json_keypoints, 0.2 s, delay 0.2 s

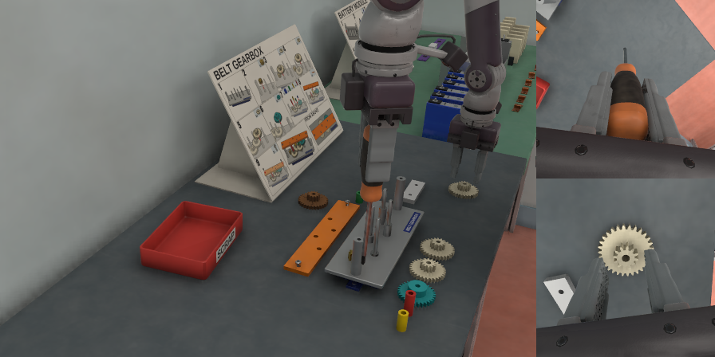R 286 -253 897, 1 0 -100, -100 5 -1, 39. L 322 355 1182, 0 0 -100, -53 85 0, 30. Base. Camera 127 1055 1541, 38 -79 -47, -90 -45 2
{"right": {"points": [285.3, -252.7, 1016.7, 315.2, -254.3, 896.8, 256.6, -251.4, 896.5]}, "left": {"points": [322.3, 355.5, 1301.6, 308.8, 376.1, 1181.5, 335.2, 333.8, 1181.6]}, "base": [0.0, 0.0, 0.000]}

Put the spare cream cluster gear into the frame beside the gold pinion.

{"right": {"points": [284.2, -253.0, 992.5, 313.8, -256.1, 872.6, 255.4, -250.3, 872.4]}, "left": {"points": [323.0, 355.4, 1301.7, 311.9, 372.0, 1181.7, 333.4, 337.4, 1181.8]}, "base": [0.1, -0.1, 0.000]}
